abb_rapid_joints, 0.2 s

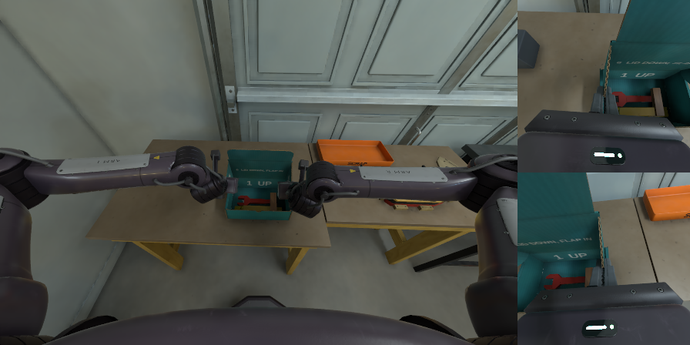R joints 85 42 -104 121 -58 -60 -23, 521 -117 153, 76 -1 -65, -2 -100 -1, 3. L joints 88 44 -102 119 -61 -46 -31, 526 119 158, 66 -4 -75, -10 -99 -3, 3. Torso joints 815. Base. Head 0 49. Camera 134 1 663, 66 0 -75, 0 -100 0
T_ROB_R: MoveAbsJ [84.6,42.3,-104.2,120.8,-57.8,-60.3,-23.4], vmax, fine, tool0;
T_ROB_R: g_MoveTo 2.6;
T_ROB_L: MoveAbsJ [88.3,43.7,-102.1,118.8,-60.6,-45.8,-31.0], vmax, fine, tool0;
T_ROB_L: g_MoveTo 2.7;
Set_torso [815.0];
Set_base [0.0,0.0,0.0];
Set_head [0.0,48.8];

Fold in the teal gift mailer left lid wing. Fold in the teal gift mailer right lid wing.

T_ROB_R: MoveAbsJ [89.1,39.0,-121.6,122.4,-33.6,-72.4,-30.1], vmax, fine, tool0;
T_ROB_R: g_MoveTo 3.6;
T_ROB_L: MoveAbsJ [84.6,36.8,-101.4,118.1,-70.1,-56.1,-11.4], vmax, fine, tool0;
T_ROB_L: g_MoveTo 3.5;
Set_base [0.1,0.1,0.0];
Set_head [0.0,48.6];
